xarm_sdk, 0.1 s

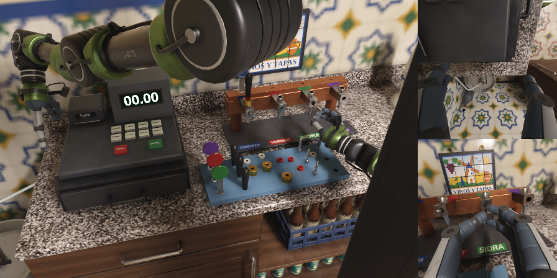R 579 -234 1050, 99 -12 9, -11 -99 -1, 0, tips 0 -8 144, 12 10 147, -12 3 145. L 580 627 1150, 0 0 -100, -99 12 0, 126, tips 0 75 145, 12 -74 147, -12 -74 147. Base. Camera -289 327 1687, 79 -15 -60, -21 -98 -4
right.set_servo_cartesian([579.1, -233.6, 1049.7, -4.2, -84.6, 177.6])
right.set_gripper_position(0)
right.move_thumb(0.0, -7.9, 144.1)
right.move_index(11.5, 9.7, 147.3)
right.move_middle(-11.5, 3.2, 144.8)
left.set_servo_cartesian([579.6, 626.9, 1149.5, 179.9, 0.0, -96.9])
left.set_gripper_position(850)
left.move_thumb(0.0, 75.2, 145.4)
left.move_index(11.5, -74.1, 146.5)
left.move_middle(-11.5, -74.1, 146.5)
base.move(0.0, 0.0, 0.0)

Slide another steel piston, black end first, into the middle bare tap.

right.set_servo_cartesian([599.6, -232.8, 1050.2, -4.3, -84.6, 177.7])
right.move_thumb(0.0, 4.2, 138.6)
right.move_index(11.5, -5.0, 140.8)
right.move_middle(-11.5, -2.5, 142.2)
left.set_servo_cartesian([579.2, 627.1, 1149.6, 179.9, 0.0, -96.9])
